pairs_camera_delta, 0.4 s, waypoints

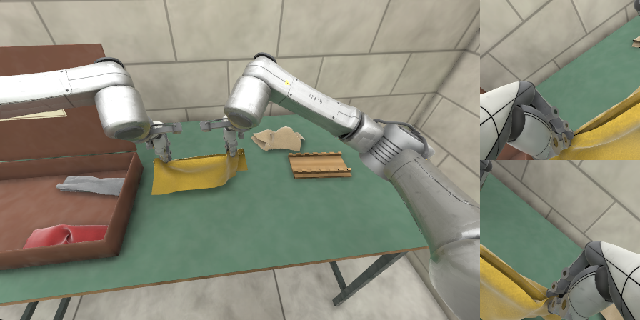R -24 -32 629, 0 72 69, -21 -68 71, 0, tips 16 38 135, 27 50 134, 7 52 136, -11 47 60. L -214 -8 605, 0 73 69, 19 67 -71, 0, tips 18 -44 133, 27 -50 134, 6 -52 135, -11 -47 60. Base. Camera 1373, 0 -73 -69

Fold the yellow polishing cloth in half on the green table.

R: position x=+10 y=+35 z=-22 rotation rx=+0.1 ry=-1.3 rz=-1.6 thumb thumb_x=+4 thumb_y=+33 thumb_z=-14 index index_x=-6 index_y=-12 index_z=-6 middle middle_x=-2 middle_y=-16 middle_z=-9 ring ring_x=+0 ring_y=+0 ring_z=+0 | L: position x=+10 y=+35 z=-22 rotation rx=+0.1 ry=+0.1 rz=+0.6 thumb thumb_x=+3 thumb_y=-26 thumb_z=-12 index index_x=-6 index_y=+11 index_z=-6 middle middle_x=-1 middle_y=+13 middle_z=-7 ring ring_x=+0 ring_y=+0 ring_z=+0 | base forward=+0 left=+0 turn_left=+0.0
